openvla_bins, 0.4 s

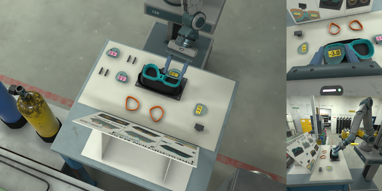R 119 -88 1346, -31 88 37, -89 -40 20, 55. Camera 1288, -1 -43 -90

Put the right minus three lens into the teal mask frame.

124 138 136 127 127 127 120
